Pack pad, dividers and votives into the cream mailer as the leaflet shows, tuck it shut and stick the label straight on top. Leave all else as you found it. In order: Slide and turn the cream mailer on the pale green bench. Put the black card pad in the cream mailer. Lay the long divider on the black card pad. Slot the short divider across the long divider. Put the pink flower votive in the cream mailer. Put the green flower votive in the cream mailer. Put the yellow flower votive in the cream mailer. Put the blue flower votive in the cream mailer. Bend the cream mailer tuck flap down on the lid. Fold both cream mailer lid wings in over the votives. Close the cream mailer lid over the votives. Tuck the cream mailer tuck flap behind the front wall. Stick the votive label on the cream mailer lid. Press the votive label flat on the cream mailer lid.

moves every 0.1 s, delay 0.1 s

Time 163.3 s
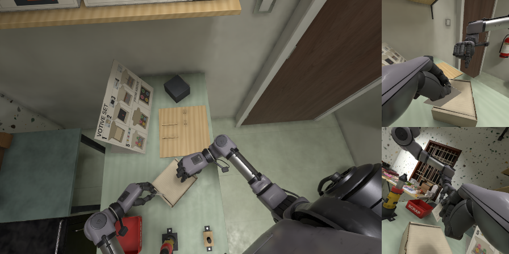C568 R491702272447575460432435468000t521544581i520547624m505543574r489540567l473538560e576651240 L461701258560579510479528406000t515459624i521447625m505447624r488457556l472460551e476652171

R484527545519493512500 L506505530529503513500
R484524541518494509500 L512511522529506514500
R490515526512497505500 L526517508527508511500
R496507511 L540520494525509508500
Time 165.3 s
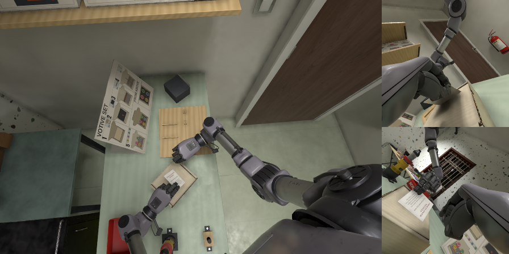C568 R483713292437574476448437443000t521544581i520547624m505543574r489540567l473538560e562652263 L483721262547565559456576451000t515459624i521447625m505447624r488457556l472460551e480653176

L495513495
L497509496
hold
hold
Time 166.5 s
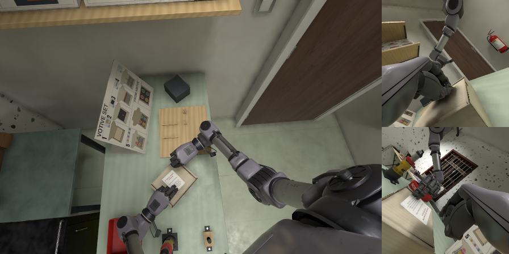C568 R481715286438574474450437441000t521544581i520547624m505543574r489540567l473538560e560652261 L481725260547565559456576451000t515459624i521447625m505447624r488457556l472460551e476653178

R495505490
R495504490500498500500
R496504490
R496505489500498500500
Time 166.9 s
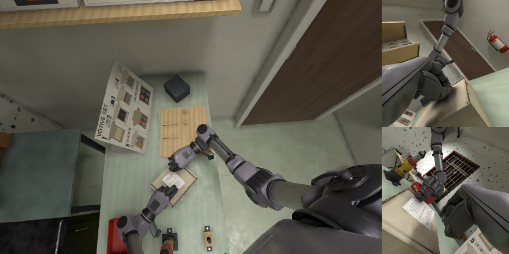C568 R479717282439574472451437440000t521544581i520547624m505543574r489540567l473538560e557652259 L481725260547565559456576451000t515459624i521447625m505447624r488457556l472460551e476653178

R496505490
R497502494500499500500
hold
R500500500
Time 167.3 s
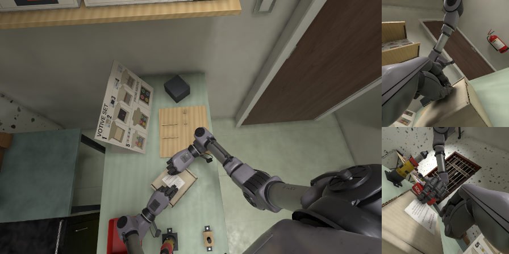C568 R478719279440574471452437439000t521544581i520547624m505543574r489540567l473538560e555652258 L481725260547565559456576451000t515459624i521447625m505447624r488457556l472460551e476653178

hold
R500501499 L499500500499500499500
R500505496500499500500 L499501501496500495500
R501509492500497500500 L499501501492500491500
R500510491500497500500 L498501501490500489500
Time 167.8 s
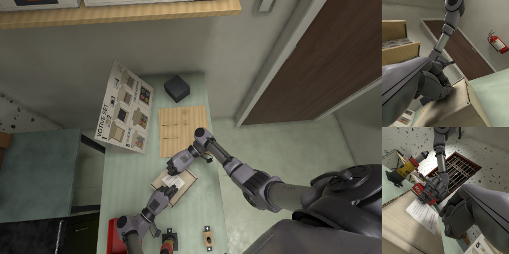C568 R478720278440574470452437439000t521544581i520547624m505543574r489540567l473538560e554652258 L481725260549565558458576450000t515459624i521447625m505447624r488457556l472460551e475653179

R501511490500497500500 L498501501489500489500
R501511492 L498501501490500489500
R500511495500498500500 L498501501490499490500
R500511497 L498500501494499494500
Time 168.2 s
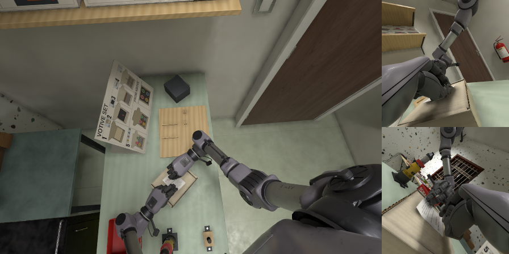C568 R478724274441574468455437437000t521544581i520547624m505543574r489540567l473538560e552651259 L481726260560564548471573439000t515459624i521447625m505447624r488457556l472460551e473653181

R500511497500499499500 L500500500
R501510498500499499500
R501508499
R501508499
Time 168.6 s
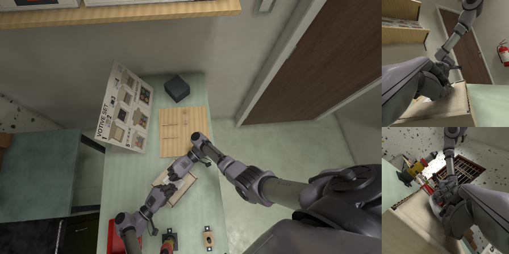C568 R478728273442574467456437436000t521544581i520547625m505543574r489540567l473538560e548650263 L480726260563564545475571434000t515459624i521448625m505447624r488457556l472460551e472653182

R500509498 Lt501494498i500505498m500502499
R500509497 L500499499t500498500i500501500m500501500
Ri500495498 L500499500t500500499i500499500m500499500
L500499500t500501500
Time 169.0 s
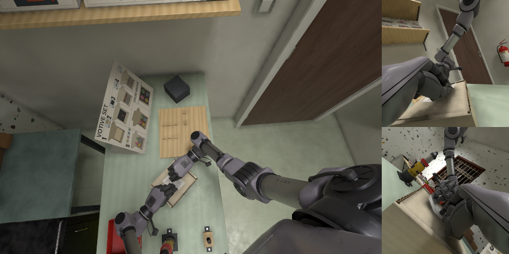C568 R479729274442574466456436437000t521544581i521552626m505543574r489540567l473538560e547650265 L481726261563564545475571435000t515460624i521447625m505447625r488457556l472460551e472653182

L500499501i500499500m500499500
L500498500t500501500i500499500m500499500
Ri499492497 L500498500t500503500i500497500m500497500
Ri499491497 Lt500506500i501494500m500494500r500501503l500501502
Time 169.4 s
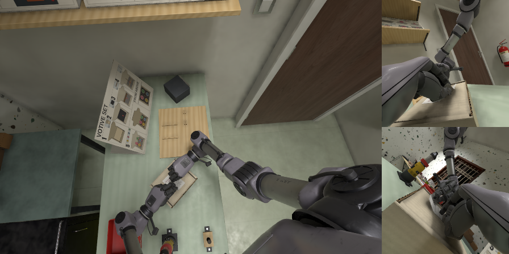C568 R479729274442574466457436437000t521544581i521553626m505543574r489540567l473538560e547650265 L481725261563564545475571435001t515461624i521446625m505445625r488457556l472460551e472653182

Ri499490497 L500500497t500507500i501494500r500502506l501502505
L499500496t500507500r500502506l501502506
Ri499489496 L499500495r500501506l500501505
Ri499488495 Lt501502500i500499501l500500504
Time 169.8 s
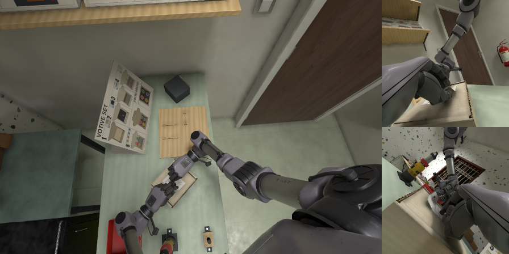C568 R479729274441574466457436437000t521544581i521552626m505543574r489540567l473538560e547650265 L481725261563564545475571435013t515468624i522440625m505440625r489459560l473462554e473653182

L500500495m500499501r500500503
Lt502499500m500499500
Ri499490496 L500500495t502498500
L499500495t503497500
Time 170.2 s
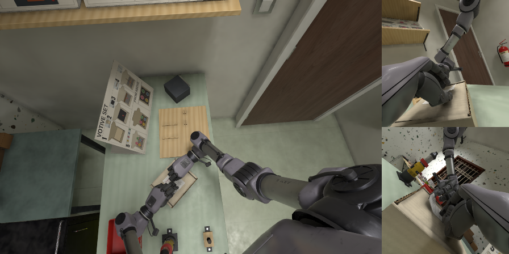C568 R478729273441573466457436437000t521544581i521549625m505543574r489540567l473538560e547650265 L481725261562563546475572435018t513471624i522439626m505439625r489460566l473462559e473653181

Ri499489496 L499500495t503497500
L500499494t503497499
L500499494t503497499
Ri499486494 L499500494t504497499
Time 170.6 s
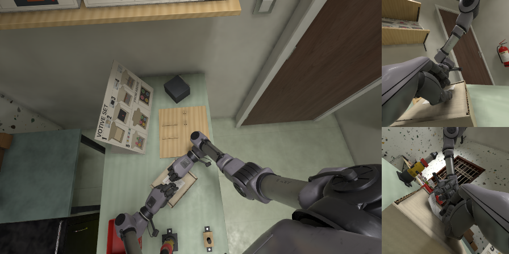C568 R478729273441573466457436437000t521544581i521550626m505543574r489540567l473538560e547650265 L481725260562563546475572435016t514469625i522439626m505439625r489460566l473462559e473653180

L499500493499501499500
Ri499484493
L499500493t505497500
Ri499483493 L499500493
